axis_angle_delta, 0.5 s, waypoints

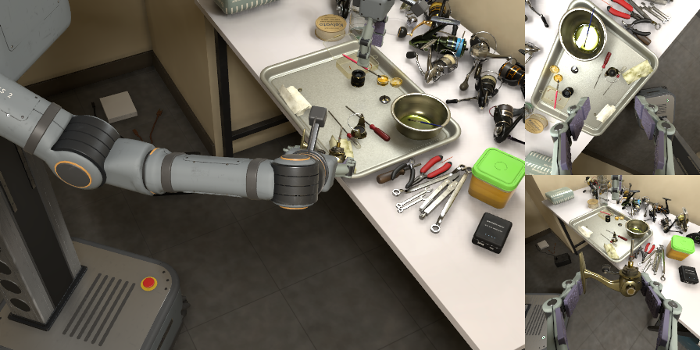R 641 19 256, 0 82 -58, 100 0 0, 80. L 655 375 245, 0 0 -100, -16 -99 0, 71. Camera 792 -751 1037, -22 65 -73, 95 31 -1

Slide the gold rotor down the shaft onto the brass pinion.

right position: 0.0 0.0 -12.8; gripper: 7.4
left position: 0.0 -0.1 -12.8
